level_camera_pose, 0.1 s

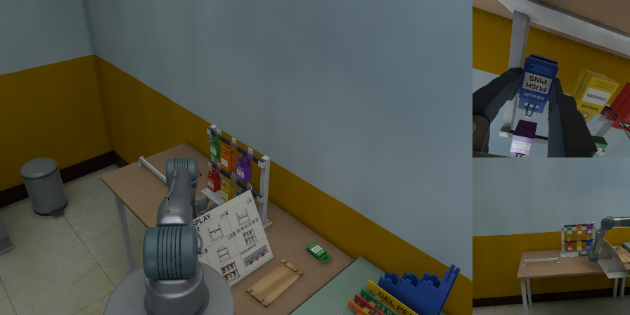R 8 1132 1369, 76 -1 64, -64 0 76, 49. Base. Camera 1240, 0 55 84, 100 -1 0
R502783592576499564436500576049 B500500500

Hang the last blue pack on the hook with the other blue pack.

R503784593576499565435500576045
